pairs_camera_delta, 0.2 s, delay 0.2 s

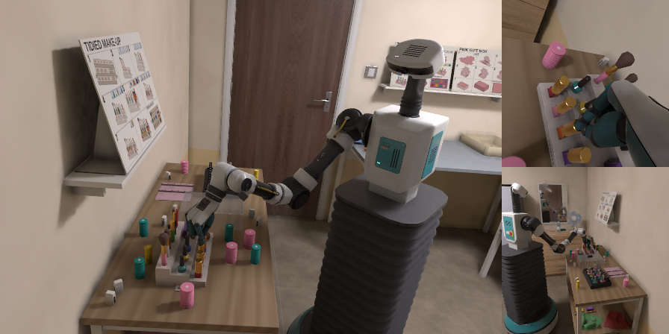R -157 233 1116, -9 92 38, -67 23 -71, 0, tips 9 46 122, 20 44 123, 6 43 72, -10 41 64, -22 39 57. Base. Camera 751, 8 -92 -39

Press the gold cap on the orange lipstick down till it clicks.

position x=-2 y=+2 z=-1 rotation rx=+0.1 ry=+0.1 rz=-0.3 thumb thumb_x=+6 thumb_y=-2 thumb_z=+2 index index_x=-3 index_y=+6 index_z=+2 middle middle_x=+0 middle_y=+0 middle_z=+0 ring ring_x=+0 ring_y=+0 ring_z=+0 little little_x=+0 little_y=+0 little_z=+0 | base forward=+0 left=+0 turn_left=+0.0
